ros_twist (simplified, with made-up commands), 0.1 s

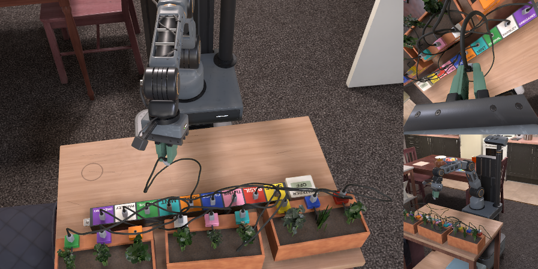R 570 -77 1011, 31 -1 -95, -39 -91 -11, 12. Base. Camera 1196 -68 1886, -61 7 -79, 11 99 0

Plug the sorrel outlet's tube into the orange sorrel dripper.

twist: {linear: {x: 0.133, y: -0.168, z: -0.071}, angular: {x: -0.41, y: -0.48, z: 0.27}}
gripper: {position: 0.000}
cmd_vel: {linear: {x: 0.000, y: 0.000}, angular: {z: 0.00}}
